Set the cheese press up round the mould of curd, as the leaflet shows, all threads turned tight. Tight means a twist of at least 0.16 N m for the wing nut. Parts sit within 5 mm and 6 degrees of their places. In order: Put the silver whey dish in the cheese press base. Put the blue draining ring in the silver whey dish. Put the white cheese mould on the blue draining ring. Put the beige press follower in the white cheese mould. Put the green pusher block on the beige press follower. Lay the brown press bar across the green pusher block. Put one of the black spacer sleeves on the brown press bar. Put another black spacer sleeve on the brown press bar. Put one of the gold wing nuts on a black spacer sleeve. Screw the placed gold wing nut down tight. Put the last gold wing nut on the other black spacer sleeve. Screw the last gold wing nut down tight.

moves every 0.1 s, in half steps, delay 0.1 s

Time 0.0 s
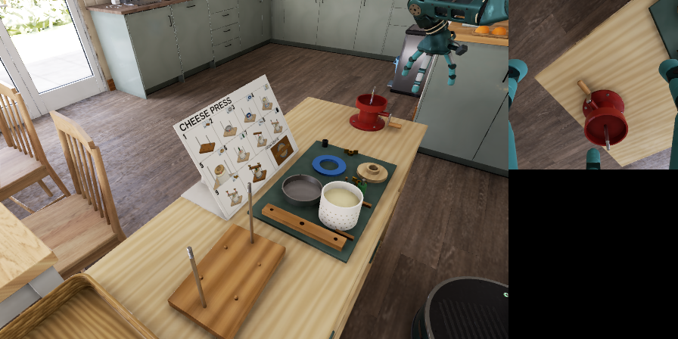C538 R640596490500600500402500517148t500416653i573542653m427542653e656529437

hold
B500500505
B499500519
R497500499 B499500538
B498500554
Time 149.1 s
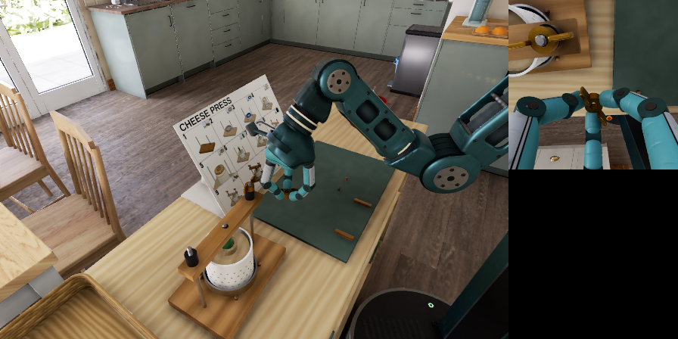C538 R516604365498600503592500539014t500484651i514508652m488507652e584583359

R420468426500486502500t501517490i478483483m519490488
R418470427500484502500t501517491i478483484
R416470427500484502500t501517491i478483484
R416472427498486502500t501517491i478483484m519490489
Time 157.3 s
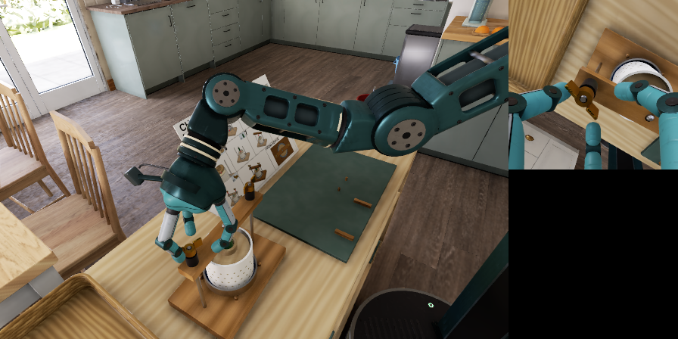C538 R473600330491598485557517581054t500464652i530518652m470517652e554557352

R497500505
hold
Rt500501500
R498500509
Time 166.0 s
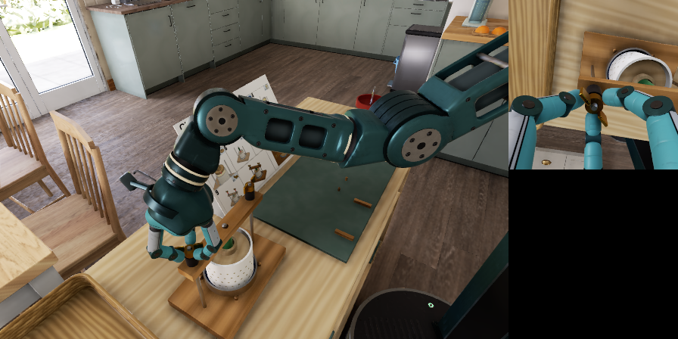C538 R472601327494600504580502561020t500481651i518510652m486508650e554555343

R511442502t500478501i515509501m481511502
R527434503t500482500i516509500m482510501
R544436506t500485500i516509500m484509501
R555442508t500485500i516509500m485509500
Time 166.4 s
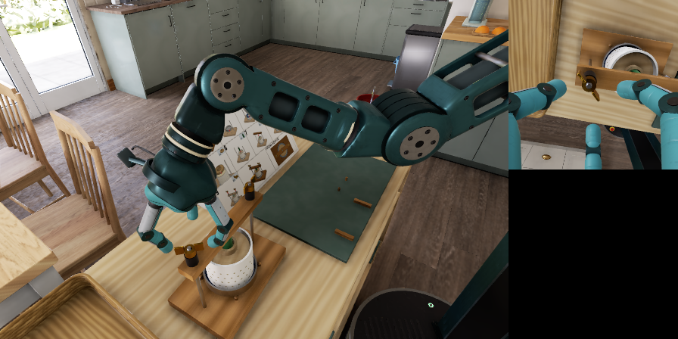C538 R475589327494600504579502561067t500456652i535520653m465520652e553555343

R553454508t500484500i516509500m484509500
R542468506t500483500i516509500m484509500
R527480505t500484500i516509500m484509500
R517488503t500486500i516509499m484509499
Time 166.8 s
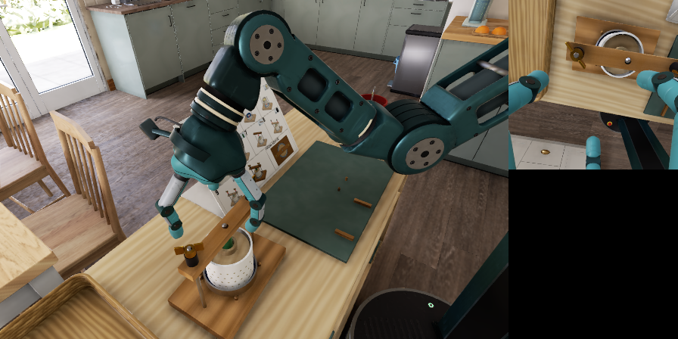C538 R485580329494600504579503561111t500436652i555532653m445532653e557559344

R509494502t500482500i516509500m484509500
Rt500488500i510506499
Rm495503500
Rt500498500
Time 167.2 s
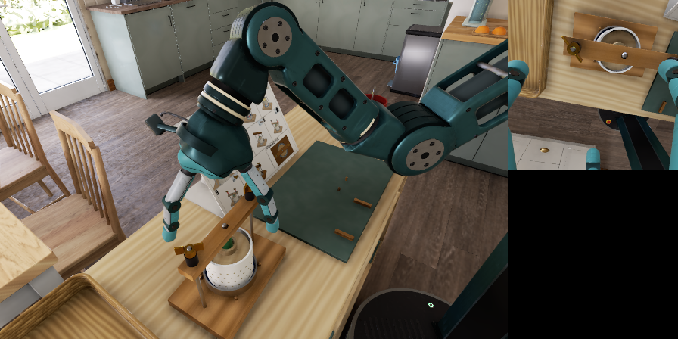C538 R486579329494600504579502561148t500417653i572542653m427542653e557560344

hold
hold
hold
hold
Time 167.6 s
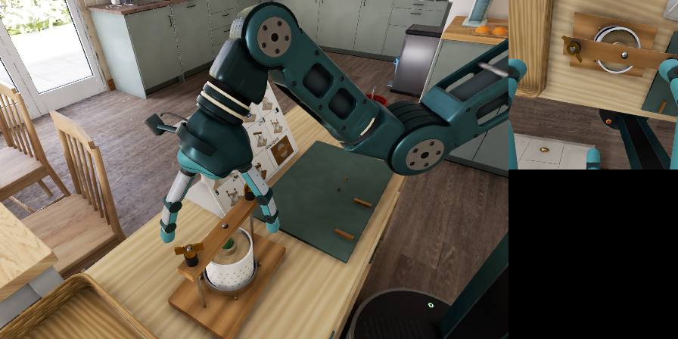C538 R486579329495600504579502561148t500415653i573542652m427542653e557560344

hold
hold
hold
hold
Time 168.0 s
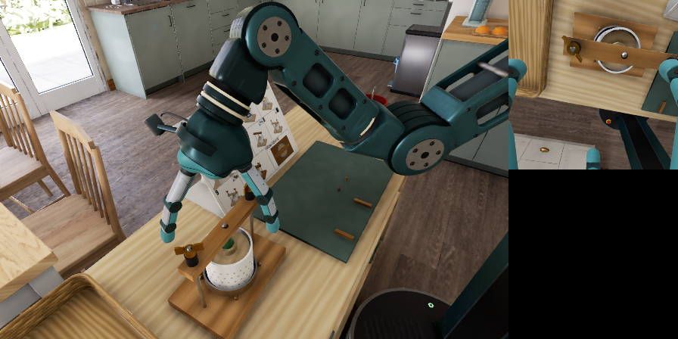C538 R486579329495600504579502561148t500415653i573542652m427542653e557560344

hold
hold
hold
hold
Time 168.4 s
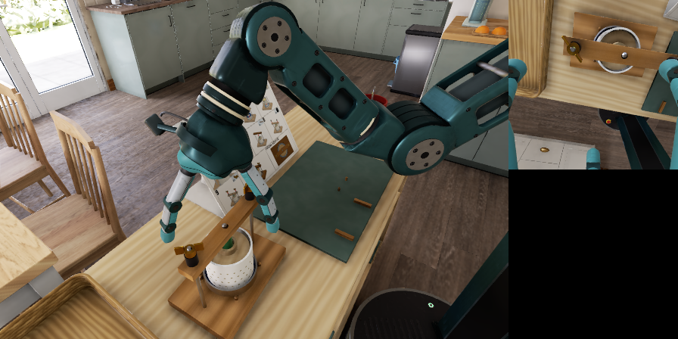C538 R486579329495600504579502561148t500415653i573542652m427542653e557560344

done
